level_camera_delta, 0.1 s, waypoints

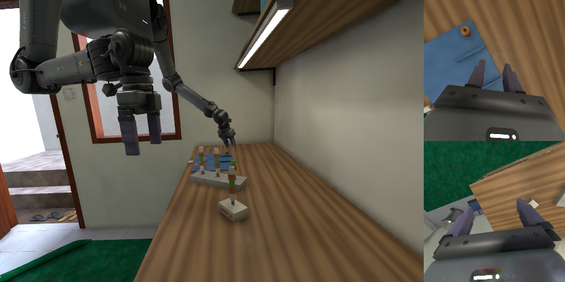R -164 97 447, 0 100 0, 20 0 98, 94. L 102 293 1181, 27 90 33, 78 0 -63, 40. Base. Camera 394, -1 21 98, 100 6 0

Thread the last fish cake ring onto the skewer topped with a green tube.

R500499500500500500500 L489519569499500501500 B499500500
